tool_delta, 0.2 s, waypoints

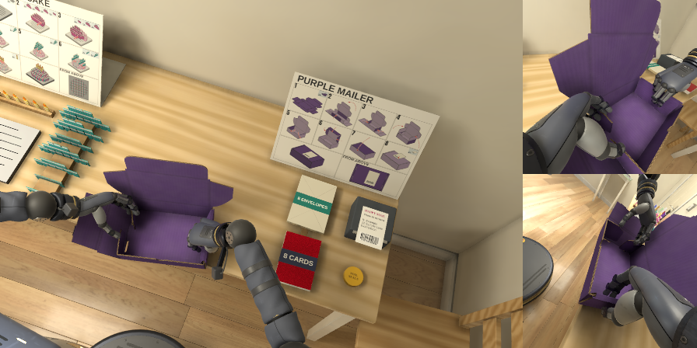R -55 1225 368, 4 100 0, -93 4 36, 16, tips 12 29 125, 23 60 125, 6 60 125, -10 43 56, -22 41 53. L -269 1185 423, 58 72 -38, -49 -5 -87, 64, tips 16 -8 125, 21 -86 126, 5 -88 125, -11 -83 121, -28 -89 109. Base. Camera 1265, 8 89 44, 100 -9 0

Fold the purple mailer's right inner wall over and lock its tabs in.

R503496513500504501485t504510498i500500500m500498499r500499502l500500499 L496498509498500498485t499500500i500500500m496511498r503485500l500500501 B500500500
